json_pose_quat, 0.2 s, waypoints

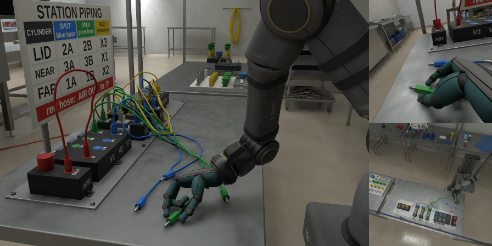R 417 -34 4, 24 78 -58, 94 -33 -5, 11, tips 13 22 104, 14 55 105, 6 36 62. Base. Camera 297 477 357, 19 -93 -31, -98 -20 0
{"arm": {"position": [0.417, -0.034, 0.004], "rotation": [0.282, -0.731, -0.507, -0.360], "gripper": 0.011, "thumb": [0.013, 0.022, 0.104], "index": [0.014, 0.055, 0.105], "middle": [0.006, 0.036, 0.062]}, "base": [0.000, 0.000, 0.000]}

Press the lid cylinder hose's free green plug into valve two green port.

{"arm": {"position": [0.416, -0.033, 0.002], "rotation": [0.283, -0.732, -0.506, -0.358], "gripper": 0.004, "thumb": [0.013, 0.027, 0.104], "index": [0.013, 0.051, 0.105]}}
